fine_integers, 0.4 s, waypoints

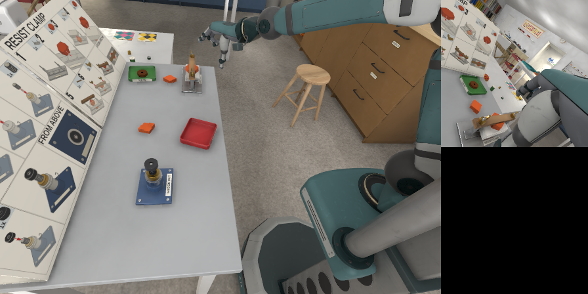R 552 438 194, 28 28 -92, 73 56 39, 70, tips 15 -12 123, 15 103 125, 7 43 74. Base. Camera -155 545 539, 63 -18 -75, -14 -98 11
55233,43754,19377,12908,26565,5696,7029,1489,-1208,12296,1546,10315,12459,655,4328,7413,0,0,0

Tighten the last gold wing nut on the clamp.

53609,42364,20324,12004,25958,6615,7033,1473,-1238,12328,1503,10537,12415,652,4328,7423,1,0,-3
